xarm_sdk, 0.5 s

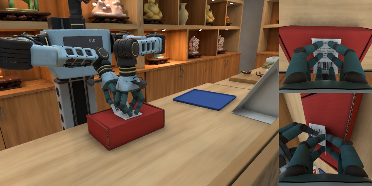R 422 -10 100, 63 0 -77, -77 0 -63, 0, tips 18 -6 130, 19 5 130, -19 5 129, -19 -6 130. L 493 -9 89, 1 0 -100, 1 -100 0, 10, tips 19 12 130, 19 -13 130, -19 -14 129, -19 12 129. Base. Camera 1019 -364 342, -76 58 -28, 61 79 -4
right.set_servo_cartesian([422.5, -10.2, 99.9, -140.7, 0.1, -90.0])
right.set_gripper_position(0)
right.move_thumb(18.2, -5.5, 129.6)
right.move_index(18.6, 4.8, 129.5)
right.move_middle(-18.6, 4.8, 129.4)
right.move_ring(-18.6, -5.7, 129.8)
left.set_servo_cartesian([493.1, -8.7, 89.1, 179.9, -0.3, 0.5])
left.set_gripper_position(73)
left.move_thumb(18.8, 12.5, 129.6)
left.move_index(18.6, -13.3, 129.5)
left.move_middle(-18.6, -14.2, 129.4)
left.move_ring(-18.6, 12.4, 129.3)
base.move(0.0, 0.0, 0.0)

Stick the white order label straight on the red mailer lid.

right.set_servo_cartesian([424.0, -9.8, 103.7, -141.9, 0.3, -89.5])
right.move_thumb(18.2, -9.0, 130.0)
right.move_index(18.6, 8.2, 129.8)
right.move_middle(-18.6, 8.3, 129.7)
right.move_ring(-18.6, -9.2, 130.1)
left.set_servo_cartesian([492.4, -9.2, 78.3, 179.8, 0.0, 0.4])
left.set_gripper_position(0)
left.move_thumb(18.8, 5.8, 127.6)
left.move_index(18.6, -1.7, 126.4)
left.move_middle(-18.6, -3.0, 126.3)
left.move_ring(-18.6, 1.3, 126.3)
base.move(-0.1, 0.0, 0.0)
